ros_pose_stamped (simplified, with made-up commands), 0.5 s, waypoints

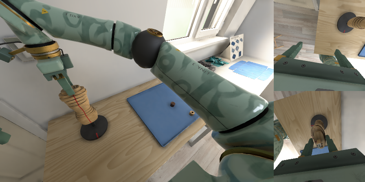R 539 59 302, 0 0 -100, 100 9 0, 42. L 414 256 298, 0 0 -100, 0 -100 0, 110. Base. Head -28 42. Camera 193 -39 520, 66 -35 -67, -47 -88 0
right_pose: {position: {x: 0.5386, y: 0.0585, z: 0.3020}, orientation: {x: 0.676, y: 0.737, z: -0.001, w: 0.001}}
right_gripper: {position: 0.0416}
left_pose: {position: {x: 0.4139, y: 0.2560, z: 0.2978}, orientation: {x: 1.000, y: 0.001, z: -0.001, w: 0.000}}
left_gripper: {position: 0.1100}
base: {forward: 0.0000, left: 0.0000, turn_left: 0.000}
head: {pan: -0.490, tilt: 0.731}

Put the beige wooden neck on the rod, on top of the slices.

right_pose: {position: {x: 0.5397, y: 0.0377, z: 0.3136}, orientation: {x: 0.676, y: 0.737, z: -0.001, w: 0.002}}
left_pose: {position: {x: 0.4139, y: 0.2558, z: 0.2979}, orientation: {x: 1.000, y: 0.000, z: 0.000, w: 0.000}}
base: {forward: 0.0000, left: -0.0001, turn_left: 0.000}
